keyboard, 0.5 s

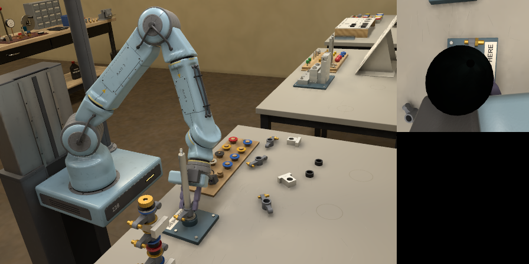R -66 601 803, -21 76 -61, -95 -1 32, 26. Base. Camera 666, -4 43 90, 100 9 0

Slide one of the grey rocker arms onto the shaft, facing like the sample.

> f3 q1 x9
